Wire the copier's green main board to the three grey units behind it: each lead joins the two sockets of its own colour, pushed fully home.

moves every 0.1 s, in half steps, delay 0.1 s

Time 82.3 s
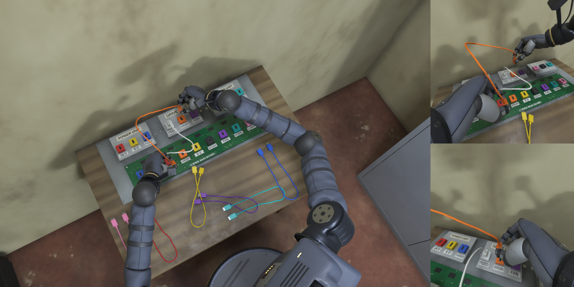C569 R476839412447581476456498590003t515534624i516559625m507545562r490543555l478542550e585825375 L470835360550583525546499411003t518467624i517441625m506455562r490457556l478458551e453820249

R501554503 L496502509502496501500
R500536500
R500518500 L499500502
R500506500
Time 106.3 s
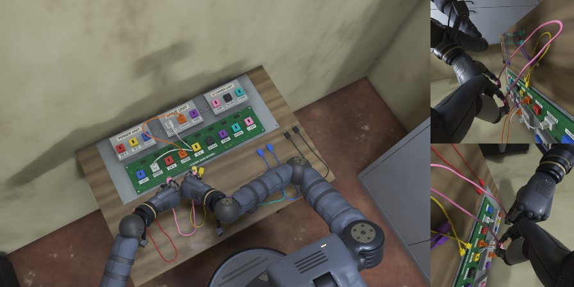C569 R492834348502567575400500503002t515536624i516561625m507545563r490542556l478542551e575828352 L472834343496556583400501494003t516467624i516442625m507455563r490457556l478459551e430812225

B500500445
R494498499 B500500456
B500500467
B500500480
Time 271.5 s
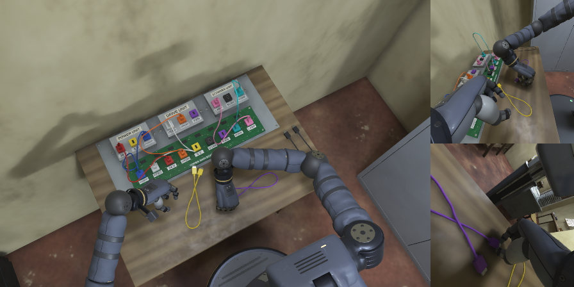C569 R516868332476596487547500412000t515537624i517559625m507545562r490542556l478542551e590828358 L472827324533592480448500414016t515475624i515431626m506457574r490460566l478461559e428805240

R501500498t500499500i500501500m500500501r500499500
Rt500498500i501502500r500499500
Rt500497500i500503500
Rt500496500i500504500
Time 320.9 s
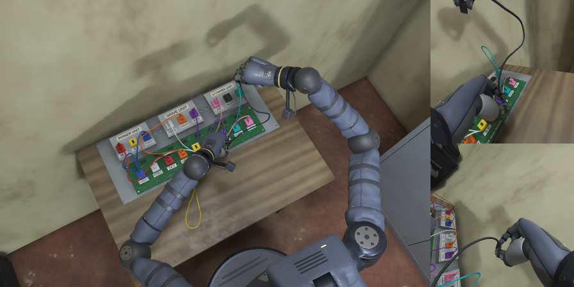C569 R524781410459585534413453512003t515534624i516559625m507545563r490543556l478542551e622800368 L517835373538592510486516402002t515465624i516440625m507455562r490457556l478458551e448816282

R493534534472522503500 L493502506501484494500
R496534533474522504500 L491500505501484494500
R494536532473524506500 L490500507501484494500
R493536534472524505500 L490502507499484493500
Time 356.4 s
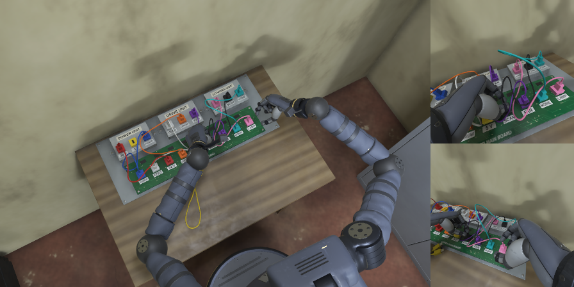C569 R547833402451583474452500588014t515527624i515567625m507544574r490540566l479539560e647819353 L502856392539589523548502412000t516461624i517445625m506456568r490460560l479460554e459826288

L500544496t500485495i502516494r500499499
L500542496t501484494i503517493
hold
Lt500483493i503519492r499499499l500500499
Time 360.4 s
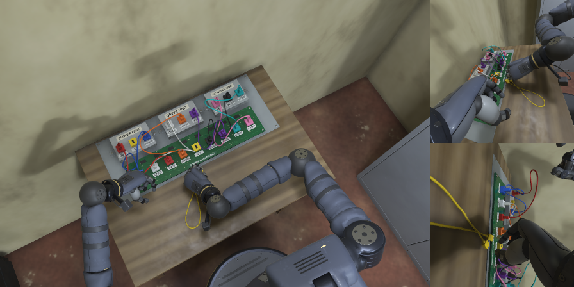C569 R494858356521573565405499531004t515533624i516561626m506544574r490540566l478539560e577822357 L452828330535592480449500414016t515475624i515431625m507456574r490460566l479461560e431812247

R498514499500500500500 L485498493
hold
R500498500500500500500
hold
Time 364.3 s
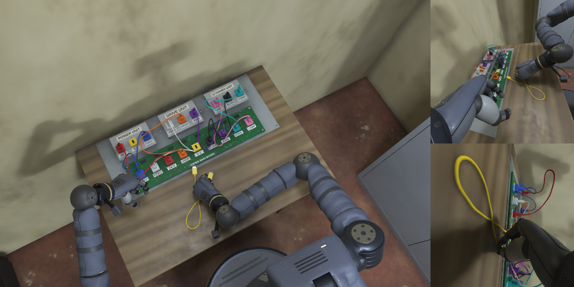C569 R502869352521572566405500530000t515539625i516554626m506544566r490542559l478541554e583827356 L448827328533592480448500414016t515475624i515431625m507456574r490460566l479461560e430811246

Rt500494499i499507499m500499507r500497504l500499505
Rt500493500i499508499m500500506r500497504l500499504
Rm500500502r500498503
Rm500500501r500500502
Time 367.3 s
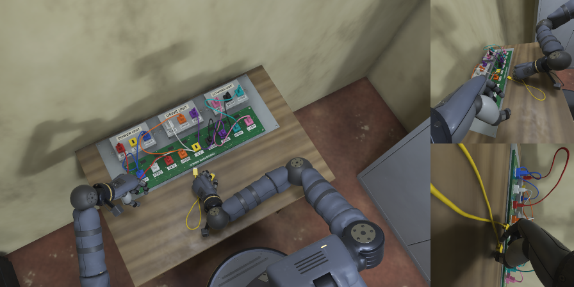C569 R503869355536567565413500549013t515527625i515567626m507543574r490540566l479539559e576829352 L448827327533592480448500414016t515475624i515431625m507456574r490460566l479461560e430811246

Rt500505500i500495500
Rt501506500i501494500
Rt501506500i501493500
Rt501506500i501492500
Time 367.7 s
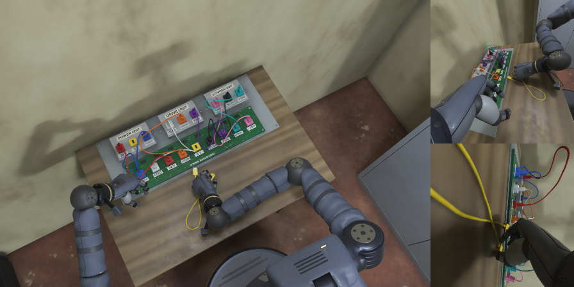C569 R503869355537567565413500550008t514531625i515565626m507543574r490540566l479539559e576829352 L448827328533592480448500414016t515475624i515431625m507456574r490460566l479461560e430811246

Rt500505500i501491499
Rt500501500
Rt502514495i503482494m500500499r500500499l500500499
Rt504527489i506470487m500500497r500500497l500500497
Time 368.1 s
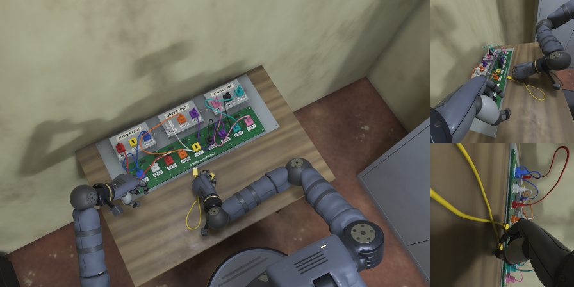C569 R503869356536567565413499550005t514533625i515562627m507543574r490540566l479539559e576829352 L448827328533592480448500414016t515475624i515431625m507456574r490460566l479461560e430811246

R504504500t505536482i508462479
Ri508462479m500500497r500500497
Ri508461479m500500497r500500497l501501498
Rm500500497l501501498
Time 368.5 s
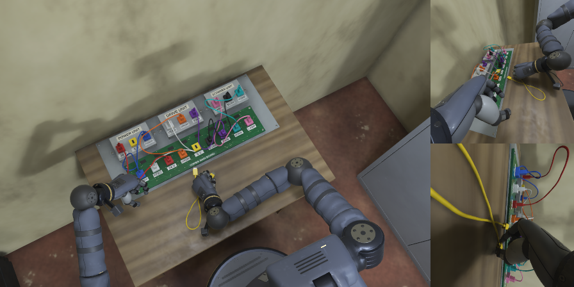C569 R503869356537567565413499550001t515535624i515560626m507543570r490540562l479540557e576829352 L448827328533592480448500414016t515475624i515431625m507456574r490460566l479461560e430811246

Rm500500497r500500497l501501498
R500500500500500500500m500500497r500500497l500500498
hold
Rm500500497r500501497l500500498
hold
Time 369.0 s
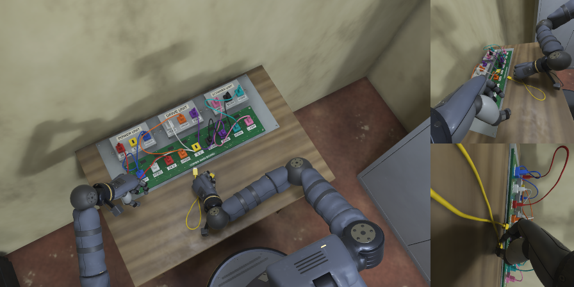C569 R503869356536567565413499550001t515536624i515560626m507544566r490540559l479540553e576829352 L448827328533592480448500414016t515475624i515431625m507456574r490460566l479461560e430811246

Rt504530486i507466483
Rt501513496i502485495m500500501r500500501
Rt500499500i500501500r500499501l500500501
Rt500498500i500502500r500499501
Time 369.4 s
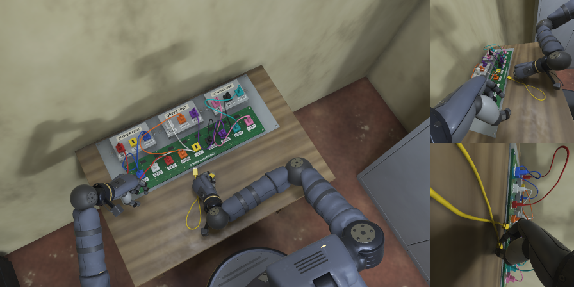C569 R503869356537567565413499550002t515535624i515561626m507544565r490541557l479541552e576829352 L448827328533592480448500414016t515475624i515431625m507456574r490460566l479461560e430811246

Rt500498500i500503500
Rt500497500i500504500
Rt500493500i499507499m500500502r500500503l500499502
Rt500494500m500501504r500500504l500499504
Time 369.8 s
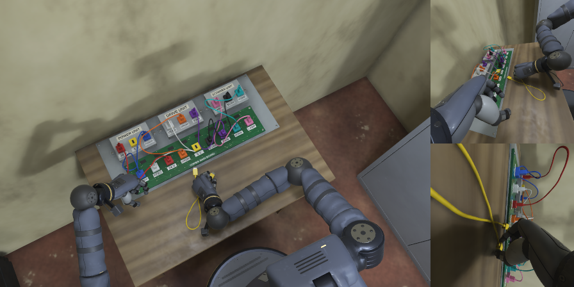C569 R503869355537567565413499550007t515532624i515564626m507544566r491540558l478541553e576829352 L448827328533592480448500414016t515475624i515431625m507456574r490460566l479461560e430811246

Rt501497500i500503499m499500504r500499503
Ri500499500m499501504r500500502l501499504
Rm500500502r500500502
Ri500498500m500500502l500500502
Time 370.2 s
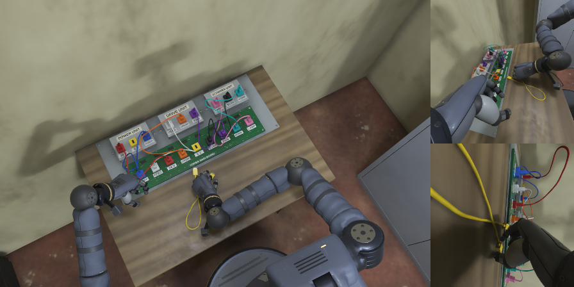C569 R503869356537567565413499550015t515527624i515569626m506544571r491539562l479539558e576829352 L448827328533592480448500414016t515475624i515431625m507456574r490460566l479461560e430811246

Rm500500502r500500502l500500501
R499498497m500500502
R498494490m500500502r499500502
R492486483501500498500
R487480479m500500501r500501501
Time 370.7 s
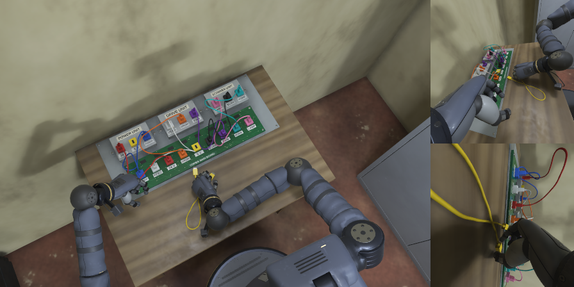C569 R503868354537567565413500550014t515527625i515568626m506544573r490539565l479539559e576829352 L448827328533592480448500414016t515475624i515431625m507456574r490460566l479461560e430811246

R489480480
R493484486
R495490491
hold
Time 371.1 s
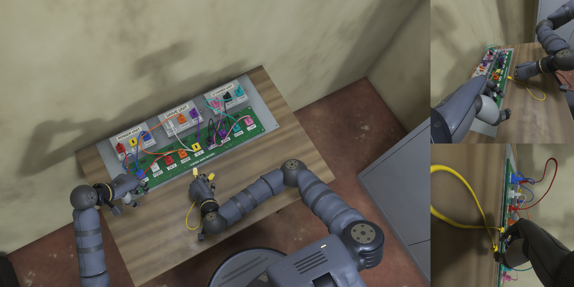C569 R500864350537566565413500550014t515527625i515568626m506544574r490540566l479539559e572829350 L448827328533592480448500414016t515475624i515431625m507456574r490460566l479461560e430811246

hold
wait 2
R504506506
R505512513500502500500
R508518521
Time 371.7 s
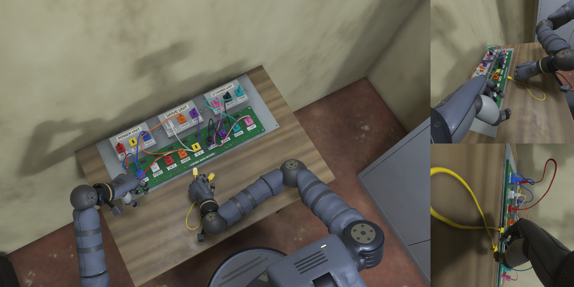C569 R501865351537566565413500550014t515527625i515567626m506544574r490540566l479539559e572829350 L448827328533592480448500414016t515475624i515431625m507456574r490460566l479461560e430811246

R510520522499504502500
R510518517
R508512512
R504506506
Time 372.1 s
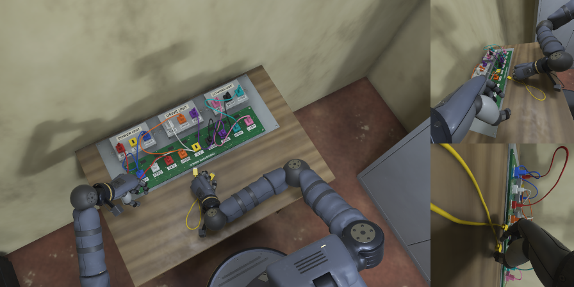C569 R502869355538567564414500552014t515527625i515567626m506544574r490540566l479539559e575830351 L448827328533592480448500414016t515475624i515431625m507456574r490460566l479461560e430811246

R501502503
Rt500504500i500495500
Rt500505500i500494500
Rt501505500i501494500
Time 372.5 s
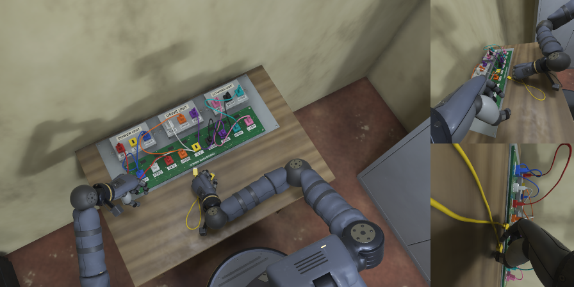C569 R503869356538567564414500552012t514528625i515566626m507544574r490540566l479539559e576830351 L448827328533592480448500414016t515475624i515431625m507456574r490460566l479461560e430811246

Rt501505500i501493500
Rt501505500i501492500
Rt500505500i501492499
Rt501507498i502489497
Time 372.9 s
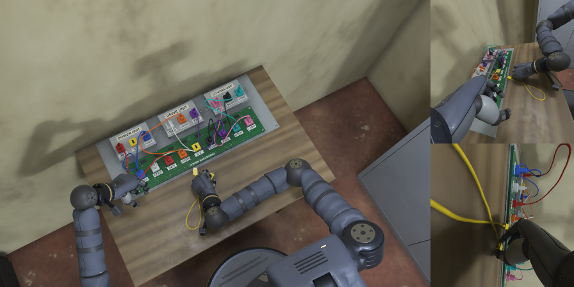C569 R503869356538567564414499552005t515533625i515562627m506544574r490540566l479539559e576830351 L448827328533592480448500414016t515475624i515431625m507456574r490460566l479461560e430811246

Rt502520492i504477490m500500498r500500498l500501498
Rt504533484i507466482m500500497r500500497l501500497
Rt505535482i508464480m500500497l501500497
Rt505535482i508464480m500500497r500500497l501501498
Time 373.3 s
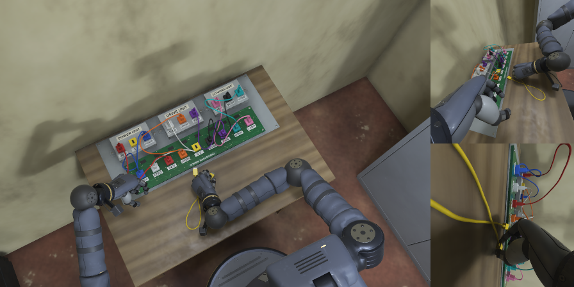C569 R503869356538567564414499552002t515534624i515560626m507544572r491540564l479539557e576830351 L448827328533592480448500414016t515475624i515431625m507456574r490460566l479461560e430811246

Rt505535483m500500497r500500497l500500498
Rt505534483m500500497l500500498
Rm500500497r499500497l500500498
hold
Rm500500497r500501497l500501498
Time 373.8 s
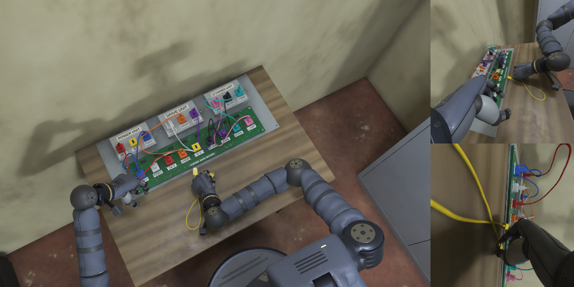C569 R503869356538567564414499552002t515535624i516560626m507544567r490540560l479540554e576830351 L448827328533592480448500414016t515475624i515431625m507456574r490460566l479461560e430811246

R501496498 L504500502500502500500
R501488498 L509500504
R498468499500498500500t505532485i507466482m500500497r499501499l500501499 L516498509500502500500
R496450500499496497500t503524490i505474488r499501498l500501498e490472513 L521498512500504500500
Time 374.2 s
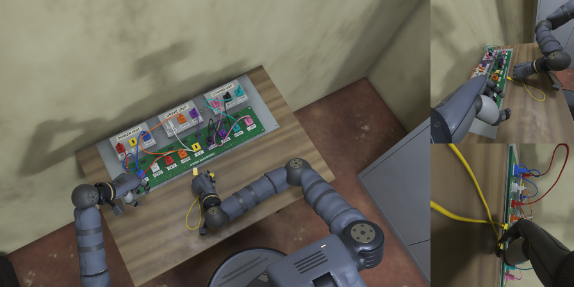C569 R503867356538567564414500551002t515535624i516560626m507544565r490541557l479541552e576830351 L449827328533592480448500415016t515475624i515431625m507456574r490460566l479461560e430811246

R490430498499492493500t502516494i503481493 L524500515500506500500
R484416497498486490500m500501499r500501499l500501499 L528500517500506500500
R482410496497478488500r500502500 L528500517500506500500
R482406496496472485500 L528500517500506500500
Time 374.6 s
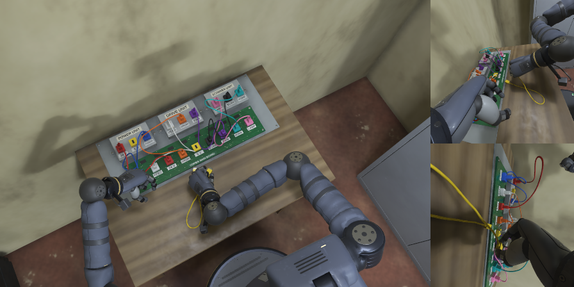C569 R500851356536566566410505544004t515533624i515560626m507545562r490542556l478542550e573822355 L455827332532592478444500417016t515475624i515431625m507456574r490460566l479461560e431812250

R482404496494468484500e494436524 L528500517500504500500
R482402496495468487500 L528500515500506500500
R482402496495468491500 L528500515500506500500
R483404494494466493500e507420523 L528500517500506500500
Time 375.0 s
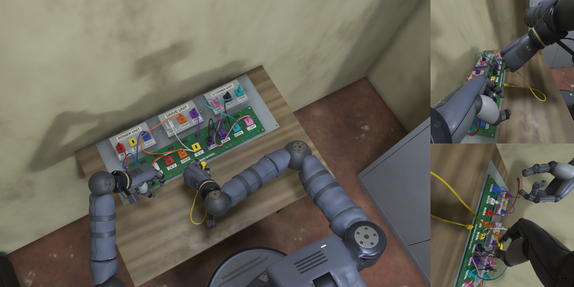C569 R495829355526565572404516521004t515533624i515560626m507545562r490543556l478542550e571809359 L461827335531592476440500420016t515475624i515431625m507456574r490460566l479461560e433812255

R484404497494464493500t503519494i504480492e509418519 L528500517500506500500
R484402497495464498500t503523492i504476490e513436515 L528498517500506500500
R484404497497466501500t504527490i505473488e511452509 L528498517500506500500
R484404497498466504500t504529487i503470485e510458507 L530500516500506500500
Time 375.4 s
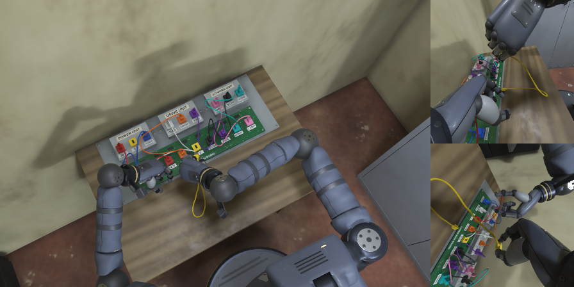C569 R491808354508567574402520493003t514534624i520559626m507545562r490543556l478542550e573793363 L467827339530592475437500423016t515475624i515431625m507456574r490460566l479461560e435813261

R485404500499464508500t506527489i501471486 L528500515502504501500
R486404498502466510500t507529487i504470485 L528500515500504500500
R486404498503468512500t508532485i506467483 L528500517500506500500
R486404498504468515500t506526490i504473488r500500499 L528500517500506500500
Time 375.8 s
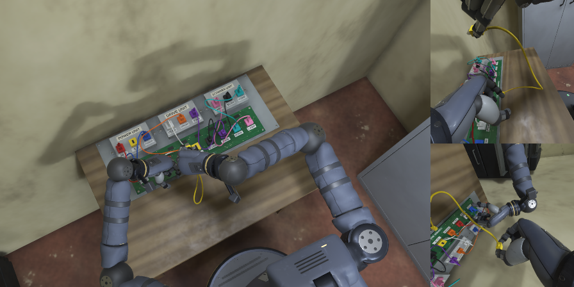C569 R486786353485566574407515467003t514534624i517559626m507545562r490543556l478542550e575784364 L473827342529592474434500425016t515475624i515431625m507456574r490460566l479461560e437813265

R487404499506468516500t505519493i502480492 L528500517500506500500
R489404500510470517500t504517494i502481493 L528500517500506500500
R496402500512472518500i503482493 L528498515500506500500
R500402500513472519500 L528498515
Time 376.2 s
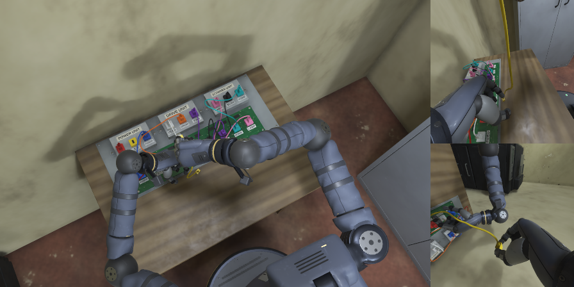C569 R483764353459558570416506447004t517534624i515560626m507545562r490543555l478542550e577778365 L479827346528592472430500429016t515475624i515431625m507456574r490460566l479461560e440813271

R502408501513476519500t502519493i504480492 L527500514500504500500
R504418502512480518500t501517494i503481493 L523500512
R502442501510486513500 L516500509
R502464501506492507500 L508500506
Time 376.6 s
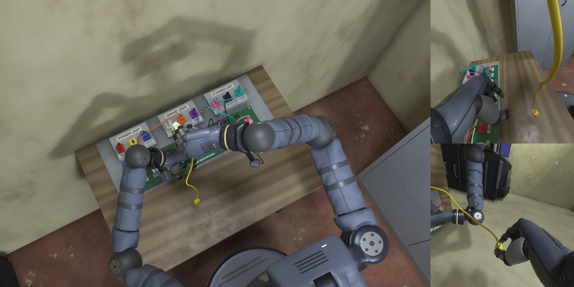C569 R482744353440545566426501433004t517534624i515560626m507545562r490543555l478542550e579773365 L485827349527592471428499430016t515475624i515431625m507456574r490460566l479461560e442813276

R501482498503496503500
L502500501
hold
hold
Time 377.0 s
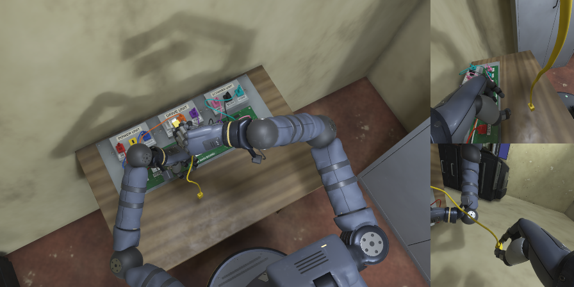C569 R482741353438542566428500431004t517534624i515560626m507545562r490543555l478542550e579772365 L485827350527592472428500430016t515475624i515431625m507456574r490460566l479461560e443813277

hold
hold
hold
R500500500
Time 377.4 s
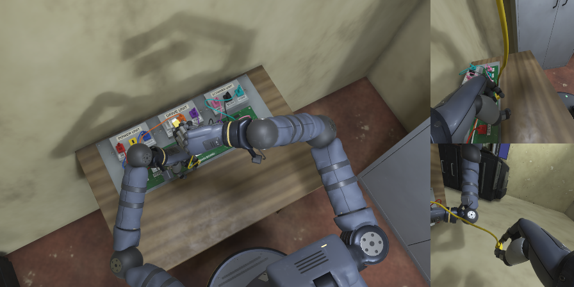C569 R482741353438542566428500431004t517534624i515560626m507545562r490543555l478542550e579772365 L485827350527592472428500430016t515475624i515431625m507456574r490460566l479461560e443813277

hold
hold
Rt500517494
hold
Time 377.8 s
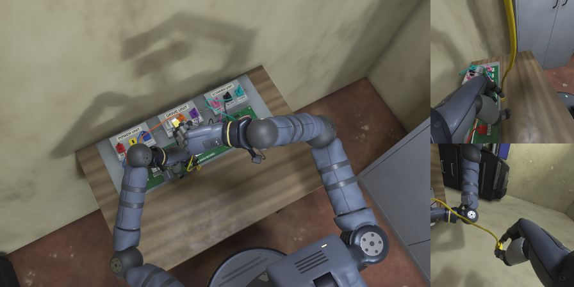C569 R482741353438542566428500431004t516534624i515560626m507545562r490543555l478542550e579772365 L485827350527592472428500430016t515475624i515431625m507456574r490460566l479461560e443813277

hold
hold
hold
hold
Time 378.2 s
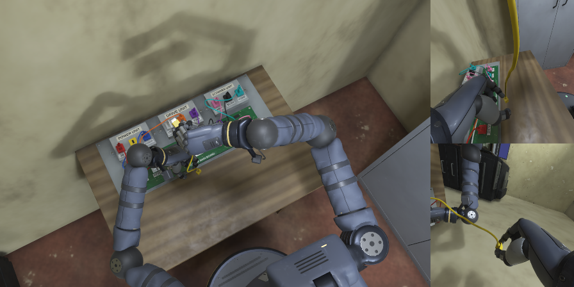C569 R482741353438542566428500431004t516533624i515560626m507545562r490543555l478542550e579772365 L485827350527592472428500430016t515475624i515431625m507456574r490460566l479461560e443813277

hold
hold
hold
hold
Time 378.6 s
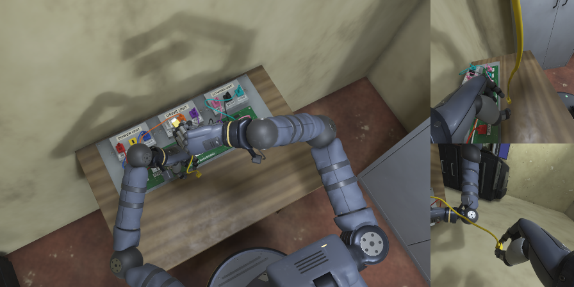C569 R482741353438542566428500431004t516533624i515560626m507545562r490543555l478542550e579772365 L485827350527592472428500430016t515475624i515431625m507456574r490460566l479461560e443813277

hold
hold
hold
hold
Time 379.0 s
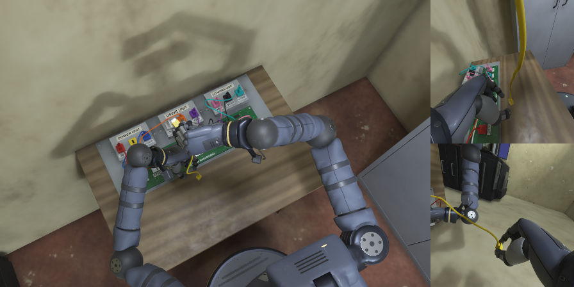C569 R482741353438542566428500431004t516533624i515560626m507545562r490543555l478542550e579772365 L485827350527592472428500430016t515475624i515431625m507456574r490460566l479461560e443813277

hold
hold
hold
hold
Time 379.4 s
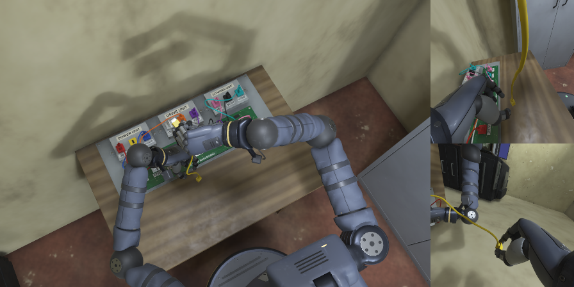C569 R482741353438542566428500431004t516533624i515560626m507545562r490543555l478542550e579772365 L485827350527592472428500430016t515475624i515431625m507456574r490460566l479461560e443813277

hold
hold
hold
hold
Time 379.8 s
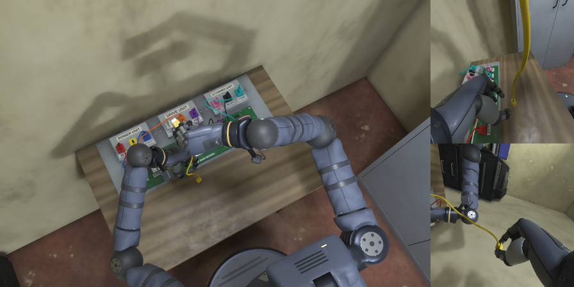C569 R482741353438542566428500431004t516533624i515560626m507545562r490543555l478542550e579772365 L485827350527592472428500430016t515475624i515431625m507456574r490460566l479461560e443813277

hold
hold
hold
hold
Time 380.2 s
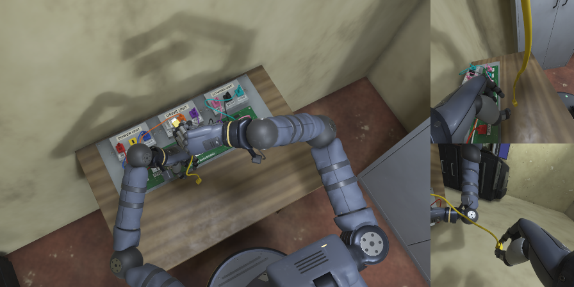C569 R482741353438542566428500431004t516533624i515560626m507545562r490543555l478542550e579772365 L485827350527592472428500430016t515475624i515431625m507456574r490460566l479461560e443813277

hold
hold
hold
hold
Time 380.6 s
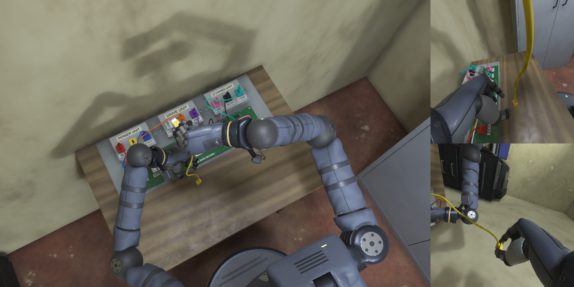C569 R482741353438542566428500431004t516533624i515560626m507545562r490543555l478542550e579772365 L485827350527592472428500430016t515475624i515431625m507456574r490460566l479461560e443813277

Rt500517494
hold
hold
hold
